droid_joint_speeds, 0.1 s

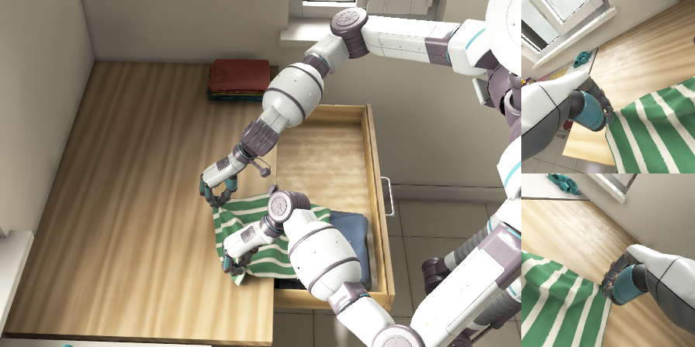R joints 86 44 -88 97 37 -52 59, 783 -148 177, 3 1 -100, 98 18 3, 0, tips 24 52 151, 32 70 155, 6 65 152. L joints 65 31 -65 104 14 -91 81, 718 79 176, 4 1 -100, -93 -36 -4, 0, tips 22 -53 151, 28 -71 154, 6 -65 152. Torso joints 496. Base. Camera 682 1061 1618, -1 -67 -74, -100 1 1

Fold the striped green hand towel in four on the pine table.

[0.04, 0.02, 0.03, 0.06, 0.06, -0.07, -0.03, 1.00, 0.000, 0.000, 0.000, 0.000, 0.000, 0.000, 0.000, 0.000, 0.000, 0.04, -0.01, 0.05, 0.03, 0.05, -0.07, -0.05, 1.00, 0.000, 0.000, 0.000, 0.000, 0.000, 0.000, 0.000, 0.000, 0.000, 0.000, 0.000, 0.000, 0.00]
